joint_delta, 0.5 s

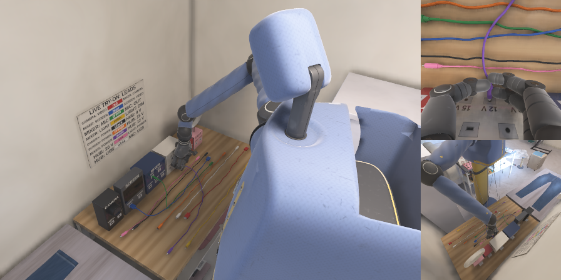R joints 70 77 -110 94 -46 -11 31, 561 -692 38, 9 -3 -100, 28 96 0, 0, tips 0 -12 160, 15 3 160, -15 12 160. Torso joints 914. Base. Camera 96 514 1234, 19 -76 -61, -96 -28 4

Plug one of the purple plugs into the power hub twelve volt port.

R499493502489498503499500t500513492i500491494m500489495 B500500500
